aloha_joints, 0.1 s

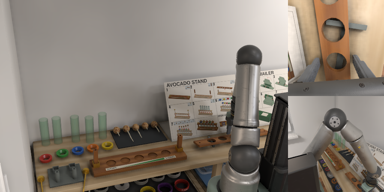R joints 113 27 -8 121 7 33 -130, -178 -371 25, 0 0 -100, -6 100 0, 72. Torso joints 459. Base. Camera 765 865 985, -30 -84 -45, -95 33 3
[1.973, 0.469, -0.148, 2.109, 0.115, 0.569, -2.262, 0.66, 0.459, 0.000, 0.000, 0.000]

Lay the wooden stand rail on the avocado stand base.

[1.973, 0.467, -0.148, 2.109, 0.115, 0.572, -2.261, 0.30, 0.459, 0.000, 0.000, 0.000]
